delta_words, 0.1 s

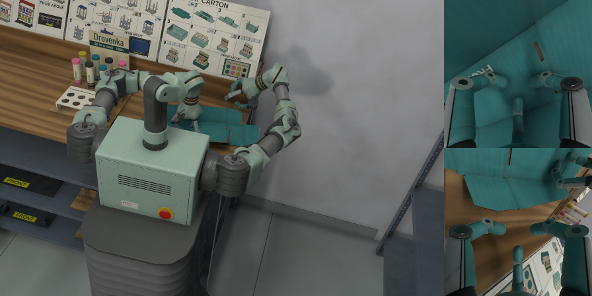R 159 1151 1552, -67 71 23, -67 -70 23, 44, tips 0 -30 132, 26 15 132, -26 15 132. L -3 1230 1419, 1 100 0, -100 1 -2, 36, tips 0 26 132, 23 -13 132, -23 -13 132. Base. Camera 1232, 7 68 73, 99 -11 0

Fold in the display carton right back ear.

R right 1 down 24 near 24 ccw 1 open 1t500500500i500500500m500500500 L left 1 down 9 tipaway 0 open 8t500503502i502498502m495496503 B500500500
